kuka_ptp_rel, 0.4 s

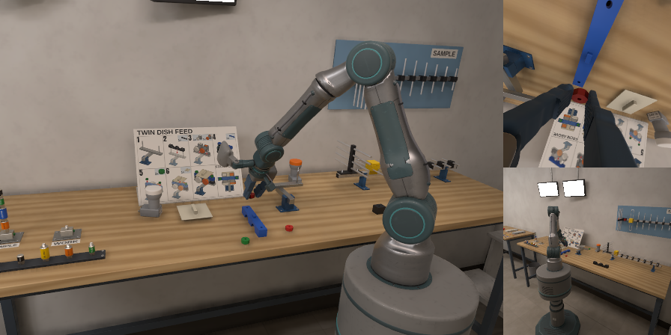R joints -18 17 124 -58 22 91, 561 85 107, 50 -17 -85, 36 93 2, 24. Torso joints 164. Base. Camera -312 943 631, 67 -67 -33, -69 -72 5

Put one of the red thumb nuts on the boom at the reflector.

PTP_REL {A1 9.87, A2 -4.05, A3 3.73, A4 1.00, A5 -0.36, A6 -1.03}
GRIP(14.8)
